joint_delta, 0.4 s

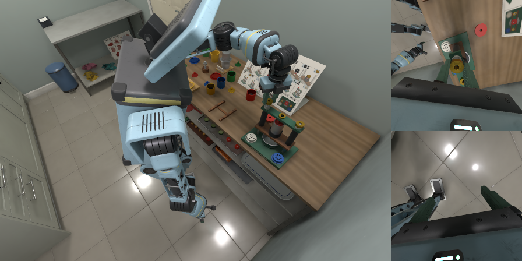R joints 19 23 -73 41 24 -21 52, 118 -300 393, 0 0 -100, -2 -100 0, 110. L joints 121 -3 -89 65 -78 96 159, 499 -66 1122, 0 0 -100, 100 1 0, 30. Torso joints 474. Base. Camera 142 -610 1716, 2 60 -80, 99 -14 -8

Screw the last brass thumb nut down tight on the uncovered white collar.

L489501493507493491503470 B500500500
